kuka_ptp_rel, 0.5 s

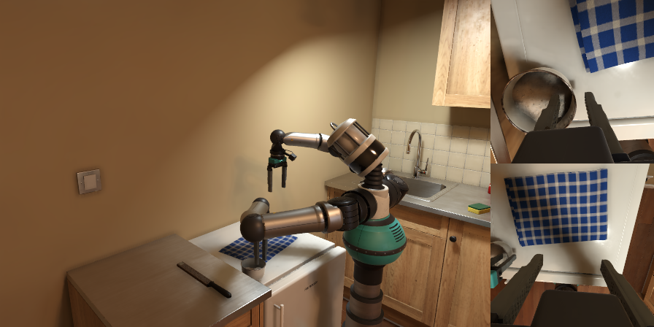R joints 118 9 -101 62 -63 97 -127, 462 0 290, 0 0 -100, 0 -100 0, 80. L joints 80 61 -90 117 82 -85 57, 353 215 57, -1 0 -100, 2 -100 0, 34. Torso joints 250. Camera -546 1141 779, 71 -66 -24, -68 -73 0

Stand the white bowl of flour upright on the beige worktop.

L: PTP_REL {A1 -0.46, A2 -0.10, A3 -0.19, A4 -0.35, A5 -0.44, A6 0.48, A7 -0.21}
L: GRIP(0.2)
